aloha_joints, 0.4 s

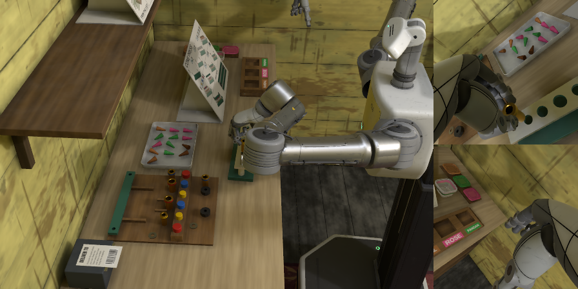R joints 72 134 -57 111 -93 86 -115, 347 -611 331, 0 0 -100, 42 -91 0, 104, tips 9 -10 133, 25 112 135, 7 113 135, -11 113 131. L joints 91 42 -84 134 55 -92 113, 528 -3 142, 0 1 -100, -100 1 0, 16, tips 15 -31 134, 26 -64 136, 7 -63 136, -11 -47 60. Torso joints 638. Base. Camera 447 1370 1189, 10 -78 -61, -99 -12 0
[1.594, 0.732, -1.465, 2.345, 0.962, -1.605, 1.974, 0.15, 0.015, -0.031, 0.134, 0.026, -0.064, 0.136, 0.007, -0.063, 0.136, -0.011, -0.047, 0.060, 1.252, 2.332, -0.999, 1.940, -1.618, 1.504, -2.011, 1.00, 0.009, -0.010, 0.133, 0.025, 0.112, 0.135, 0.007, 0.113, 0.135, -0.011, 0.113, 0.131, 0.638, 0.000, 0.000, 0.000]

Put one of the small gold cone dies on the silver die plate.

[1.551, 0.709, -1.501, 2.337, 0.893, -1.600, 1.991, 0.01, 0.016, -0.045, 0.130, 0.024, -0.055, 0.134, 0.006, -0.057, 0.133, -0.011, -0.047, 0.060, 1.253, 2.334, -1.002, 1.940, -1.617, 1.502, -2.012, 1.00, 0.009, -0.010, 0.133, 0.025, 0.112, 0.135, 0.007, 0.113, 0.135, -0.011, 0.113, 0.131, 0.638, 0.000, 0.000, -0.001]
